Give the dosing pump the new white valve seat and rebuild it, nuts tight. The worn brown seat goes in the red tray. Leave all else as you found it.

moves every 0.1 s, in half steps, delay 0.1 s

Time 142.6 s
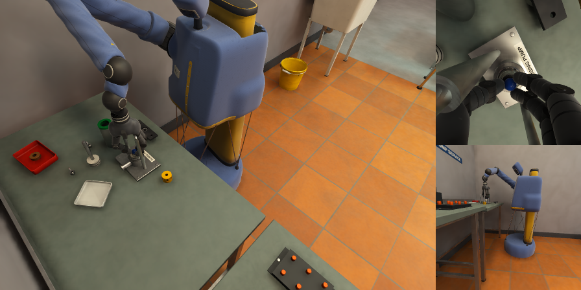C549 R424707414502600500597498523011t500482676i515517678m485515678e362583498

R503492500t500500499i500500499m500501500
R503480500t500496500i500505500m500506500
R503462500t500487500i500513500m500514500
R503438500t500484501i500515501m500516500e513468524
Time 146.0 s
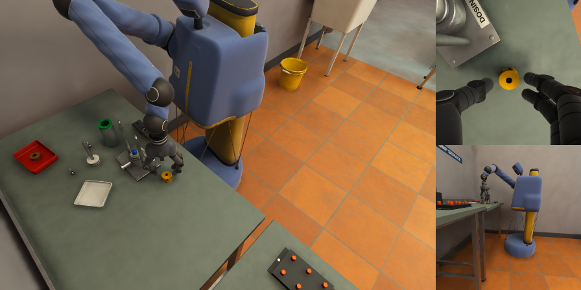C549 R459712394501600499597500523048t500464677i515534678m485534678e389587472

hold
hold
R501508498502500501500
R501520498
R501532498
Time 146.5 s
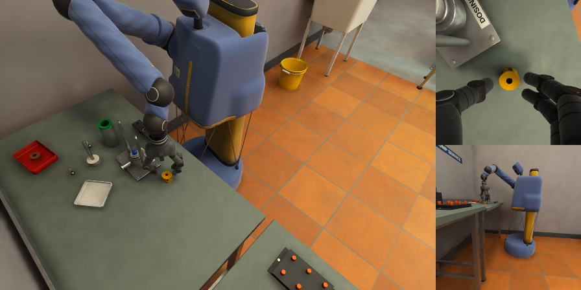C549 R459714394500600500597500523048t500464677i515534678m485534678e390588471

R500538500
R502534501
R502524501
hold
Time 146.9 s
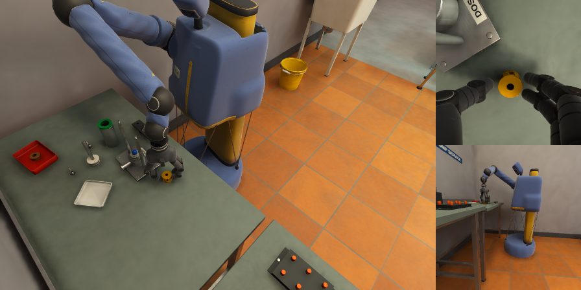C549 R459721394500600500597500523048t500464677i515534678m485534678e389593468

R500502503
hold
R502498501t500506500i500495500m500495500
hold
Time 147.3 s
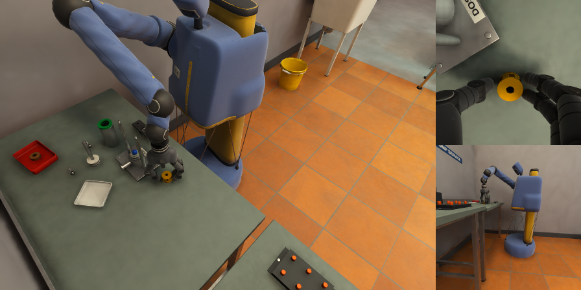C549 R459722394500600500597500523047t500464677i515534678m485534678e389593468

Rt500506500i500495500m500495500
Rt500506500i500495500m500495500
Rt500506500i500495500m500495500
Rt500506500i500495500m500495500
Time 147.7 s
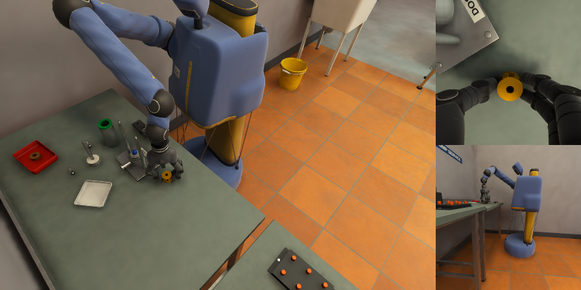C549 R459722394500600500597500523033t500473677i515528678m485528678e389593468

Rt500501500i500501500m500495500
Rt500505498i500497499m500497499
Rt500509497i500493498m500494498
Rt500513495i500490497m500492497
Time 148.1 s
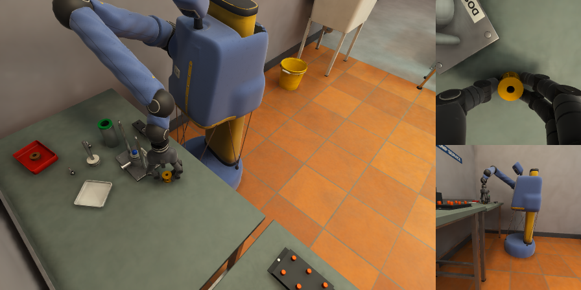C549 R459722394500600500597500523030t500474677i515527678m485526679e389593468

Rm500491497
Rt500512496i500490497m500491497
hold
hold
R502484501
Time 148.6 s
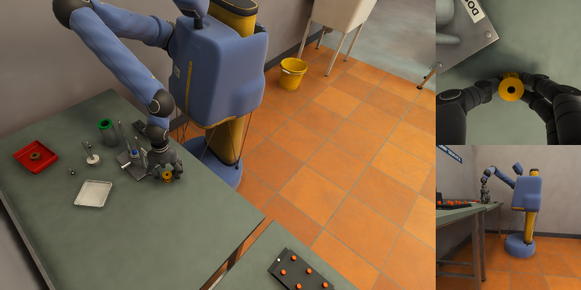C549 R459722394500600500597500523028t500476676i515526678m485526678e389593468

R502468501e504482512
R502438501e505464523
R500414503e508454530
R500396500e509446536
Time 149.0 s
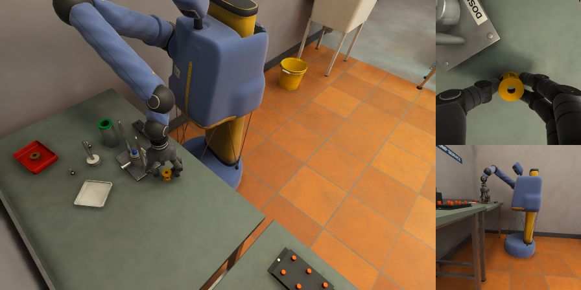C549 R459716394500600500597500523028t500476676i515526678m485526678e390589471

R500394500e513446536
R502390501e517446539
R498390503e518446540
R489392509e512448545
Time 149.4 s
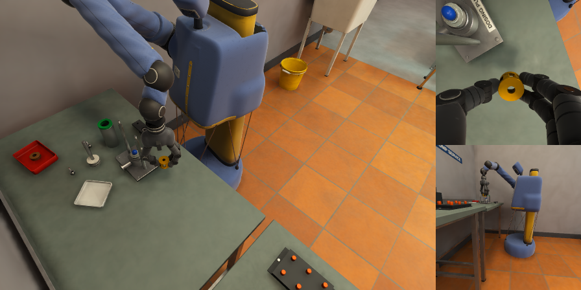C549 R459692394500600500597500523028t500476676i515526678m485526678e394575481

R475396514e505448552
R459406527e490454559
R443416535e478458565
R431434545e466466569
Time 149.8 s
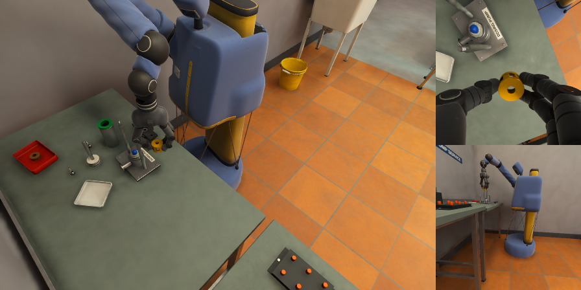C549 R454673397500600500597500523028t500476676i515526678m485526678e393567490

R422450548e459472569
R416468553e450482567
R416488553e444494561
R426522545503500500500e441510544
